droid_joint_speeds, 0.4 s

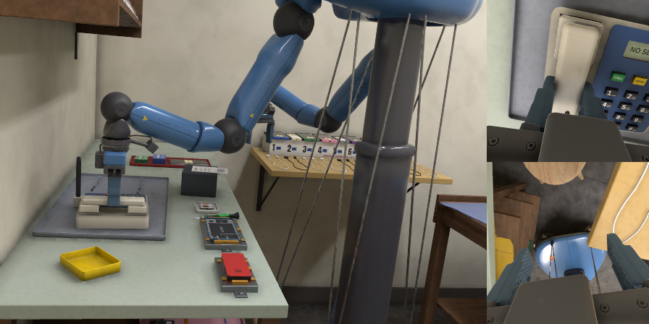R joints -17 28 86 0 -114 17, 567 -65 112, 0 0 -100, 0 -100 0, 94. L joints 87 24 86 0 -109 -20, 101 707 73, 0 0 -100, 93 -38 0, 33. Torso joints 729. Base. Camera -1040 1138 441, 80 -57 -21, -56 -82 8

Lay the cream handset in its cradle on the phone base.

[0.00, 0.00, 0.00, 0.00, 0.00, 0.00, 0.00, 0.00, -0.01, -0.06, 0.00, 0.07, 0.00, 0.75, 0.000, 0.000, 0.000, 0.000]
